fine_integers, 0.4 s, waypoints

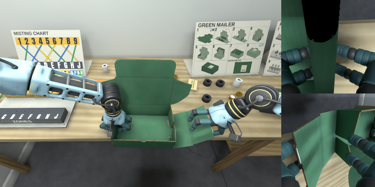R 374 -214 89, 2 53 -85, 3 85 53, 60, tips 19 -38 121, 19 38 120, -19 38 120, -19 -39 120. L 420 104 1, 1 4 -100, 4 100 4, 13, tips 19 14 109, 19 -15 109, -19 -15 109, -19 15 109. Base. Head 0 48. Camera 129 -2 560, 66 0 -75, 0 -100 0
37358,-21356,8910,544,30109,8645,6027,1857,-3841,12056,1857,3805,11999,-1857,3782,11989,-1857,-3857,11993,42014,10410,116,668,31346,575,1313,1857,1441,10912,1857,-1492,10891,-1857,-1490,10878,-1857,1463,10908,0,0,0,-5,8440

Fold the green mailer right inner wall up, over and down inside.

40327,-15525,13731,513,30183,8174,5981,1857,-3842,11956,1857,3811,11990,-1857,3811,11993,-1857,-3800,11988,41998,10533,-442,671,31383,720,1089,1857,1417,10895,1857,-1209,10787,-1857,-1302,10788,-1857,1422,10889,-2,7,2,8,8422
